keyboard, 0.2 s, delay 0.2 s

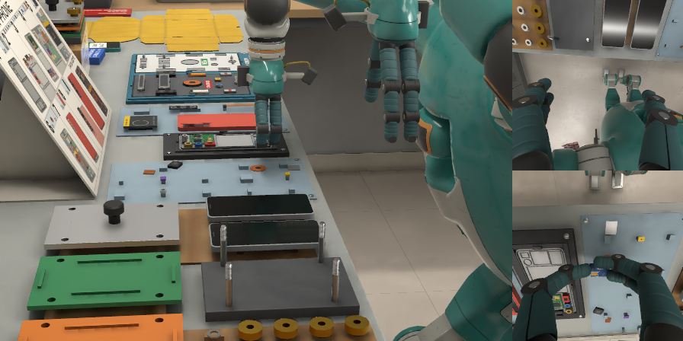R 19 497 1329, 0 100 -3, 13 -3 -99, 11, tips 0 -17 130, 12 3 129, -12 19 132. L 162 327 1000, 0 100 0, -11 0 99, 126, tips 0 75 145, 12 -74 147, -12 -74 147. Base. Camera 526, 0 38 93, 100 -1 0

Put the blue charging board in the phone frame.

R> f5 w31 k1 x11
